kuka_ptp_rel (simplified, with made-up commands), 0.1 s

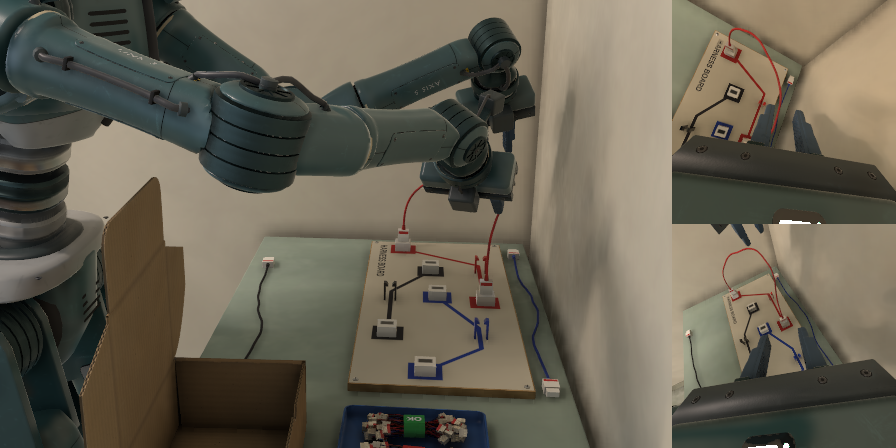R joints 73 18 -87 73 -79 34 -33, 568 86 1002, 22 76 -61, 96 -29 0, 39. L joints 53 -9 12 62 131 100 85, 610 329 1022, 10 55 -83, 97 14 21, 27. Torso joints 487. Base. Camera 472 -1040 1335, -8 95 -31, 100 9 0

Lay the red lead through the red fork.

R: PTP_REL {A1 0.04, A2 0.01, A3 -0.04, A4 0.07, A5 -0.06, A6 -0.03, A7 0.10}
L: PTP_REL {A1 0.92, A2 0.37, A3 -0.05, A4 -4.59, A5 -1.66, A6 -0.68, A7 4.11}
L: GRIP(20.6)
